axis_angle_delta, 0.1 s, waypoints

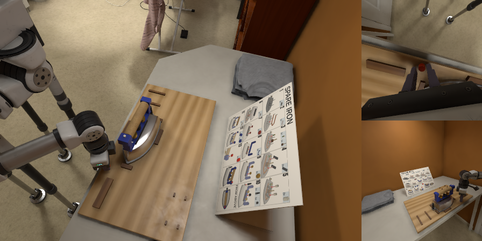R 500 -113 44, 0 0 -100, -49 87 0, 25. Base. Camera 786 -374 752, -10 59 -80, 96 27 7

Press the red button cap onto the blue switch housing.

position: 0.0 0.0 -1.2; rotation: -0.35 -0.57 -0.74 0.7; gripper: 0.8
base: 0.0 0.0 0.0
